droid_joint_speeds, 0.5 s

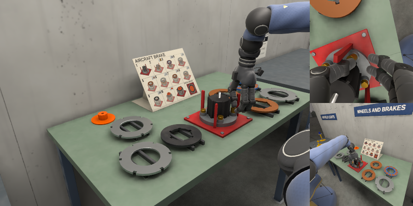R joints 46 139 -39 132 -74 32 -22, 260 -678 81, 9 -4 -100, -58 81 -8, 25, tips 0 -24 176, 15 24 178, -15 23 178. Torso joints 304. Base. Camera 244 291 513, 34 -85 -41, -94 -35 -4

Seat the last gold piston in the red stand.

[0.01, -0.03, -0.05, 0.01, 0.02, -0.05, 0.01, 0.83, 0.000, -0.005, 0.003, 0.000, 0.000, 0.000, 0.000, 0.000, 0.000, -0.001, 0.000, 0.000, 0.000]
